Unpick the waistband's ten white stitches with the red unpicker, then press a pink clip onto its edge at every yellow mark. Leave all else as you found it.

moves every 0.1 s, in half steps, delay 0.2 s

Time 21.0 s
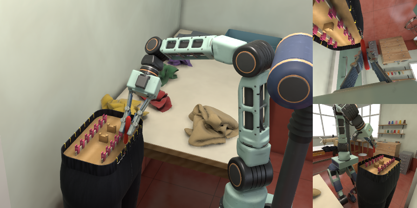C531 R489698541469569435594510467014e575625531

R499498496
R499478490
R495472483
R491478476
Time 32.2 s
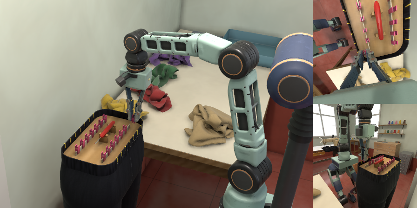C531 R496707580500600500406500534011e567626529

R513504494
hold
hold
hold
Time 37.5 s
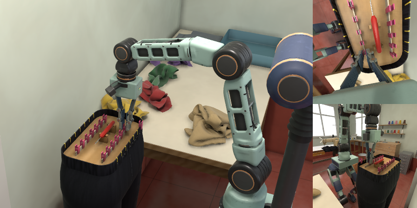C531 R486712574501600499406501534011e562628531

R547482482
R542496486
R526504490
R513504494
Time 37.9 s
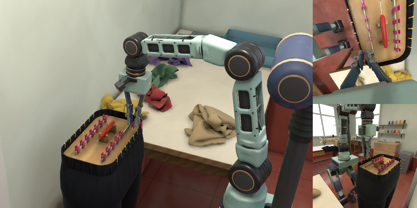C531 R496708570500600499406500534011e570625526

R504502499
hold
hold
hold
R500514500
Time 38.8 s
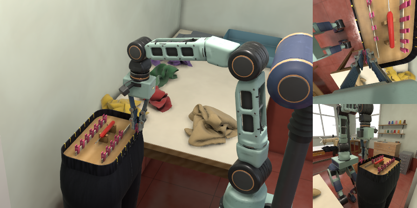C531 R497712570501600499406501534011e570625526

R500518500
R500508500
R500498500
R502496499
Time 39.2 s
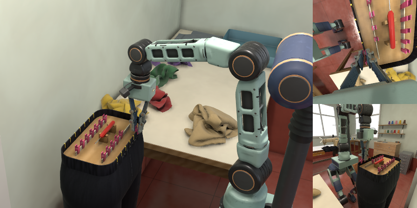C531 R497712570501600499406501534011e570625526

hold
hold
R502496499502500499513
hold
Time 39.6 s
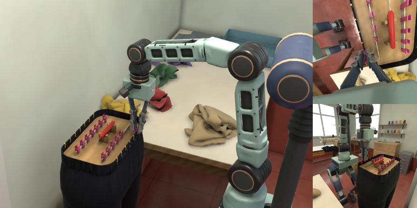C531 R497712570501600499406501534011e571625526

hold
hold
R496490495
R494474487
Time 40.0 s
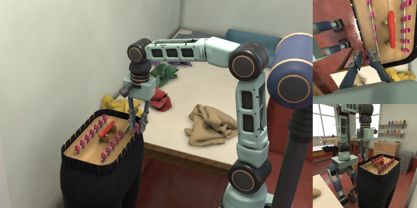C531 R497712570501600500406501534024e571625525

R474472481
R441488482
R428506488
R446516495
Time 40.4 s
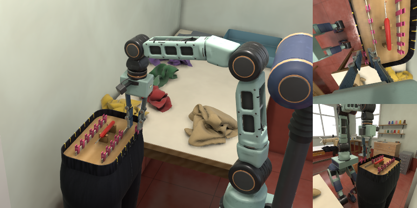C531 R488708566501600500406501534024e568626526

R473514500
hold
hold
hold
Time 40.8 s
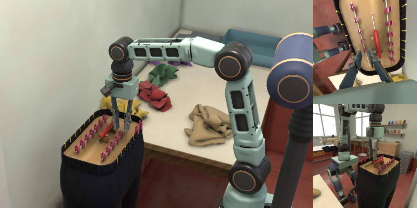C531 R483710566501600500406501534024e561628529

R500520500
R500536500498500501500
R500530500
R500512500
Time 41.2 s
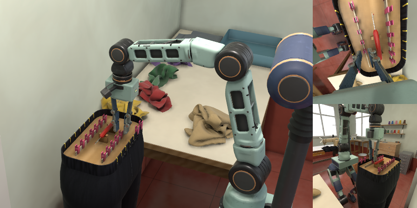C531 R483714566501600500406501534024e561628529

R500504500
hold
hold
R500498500500500500476
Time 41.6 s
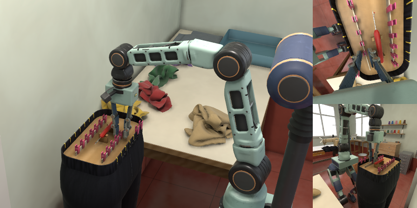C531 R483716566501600499406501534024e561628530

hold
R500500500
hold
R500498500
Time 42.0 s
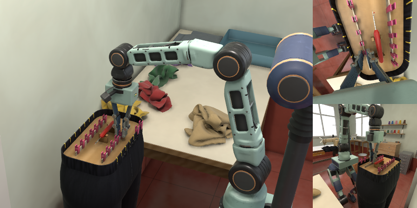C531 R483715566501600499406501534011e561628530

R500482500
R504466499
R521462492
R539468484
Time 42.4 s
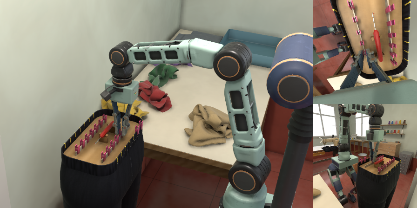C531 R483712566501600499406501534011e562628529

R547482482
R544496485
R528504490
R513504496
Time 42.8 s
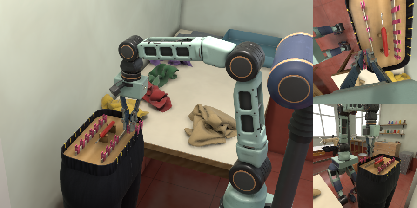C531 R493708562500600499406501534011e570625524

R504504499
hold
hold
hold
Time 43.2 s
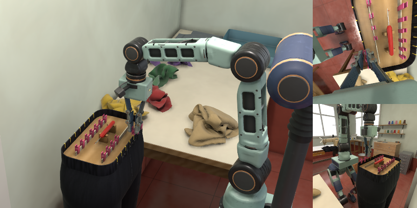C531 R494708562501600499406501534011e572625524

hold
R500512500
R500524500
R500528500
R500524500
R500518500
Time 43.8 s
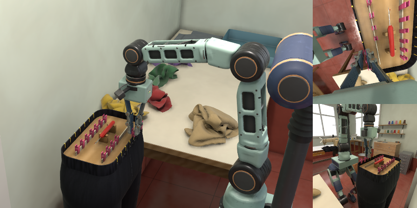C531 R494712562501600499406501534011e571625524

R500518500
R500508500
R500498500
R502496499
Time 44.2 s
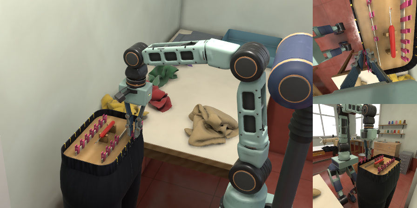C531 R494712562500600500406500534011e571625524

hold
hold
R502496499500500500513
hold
